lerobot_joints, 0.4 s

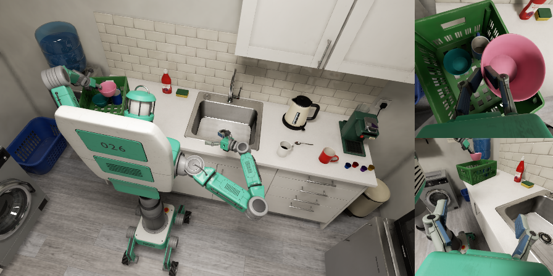R joints 111 117 70 139 -31 -49 128, 295 -329 242, 37 90 -23, 86 -43 -28, 116. L joints 161 21 -25 107 42 -28 120, 531 493 247, 57 -19 -80, 4 -97 26, 5. Torso joints 377. Base. Camera -700 -440 1467, 62 9 -78, 20 -98 5
{"right_j1.pos": 111.3, "right_j2.pos": 117.4, "right_j3.pos": 70.4, "right_j4.pos": 139.1, "right_j5.pos": -31.2, "right_j6.pos": -48.6, "right_j7.pos": 128.2, "right_grip.pos": 100, "left_j1.pos": 160.9, "left_j2.pos": 20.9, "left_j3.pos": -24.7, "left_j4.pos": 106.9, "left_j5.pos": 41.6, "left_j6.pos": -28.4, "left_j7.pos": 120.4, "left_grip.pos": 4, "t1.pos": 376.6, "forward.pos": 0.0, "left.pos": 0.0, "turn_left.pos": 0.0}

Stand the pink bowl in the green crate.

{"right_j1.pos": 111.3, "right_j2.pos": 117.4, "right_j3.pos": 70.4, "right_j4.pos": 139.1, "right_j5.pos": -31.2, "right_j6.pos": -48.7, "right_j7.pos": 128.2, "right_grip.pos": 100, "left_j1.pos": 160.2, "left_j2.pos": 22.5, "left_j3.pos": -24.2, "left_j4.pos": 107.0, "left_j5.pos": 41.8, "left_j6.pos": -26.8, "left_j7.pos": 119.0, "left_grip.pos": 0, "t1.pos": 376.6, "forward.pos": 0.1, "left.pos": 0.1, "turn_left.pos": 0.0}
